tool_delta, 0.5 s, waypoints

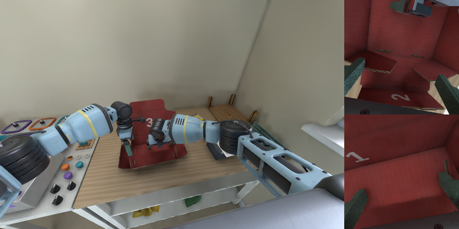R -75 574 435, -5 97 25, 98 0 21, 110. L -218 499 386, 3 99 -14, 21 -14 -97, 109. Base. Camera 1451, 0 61 79, 100 0 0

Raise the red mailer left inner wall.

R495502518500499501501 L499512522507500500478 B500500500
